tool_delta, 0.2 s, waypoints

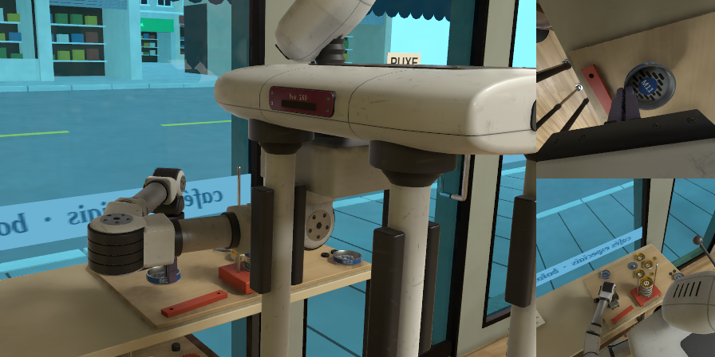R -222 508 1251, 0 100 0, -58 0 81, 3. Base. Camera 583, 0 21 98, 100 -1 0

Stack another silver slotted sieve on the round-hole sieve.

R488508481500500500497 B500500500
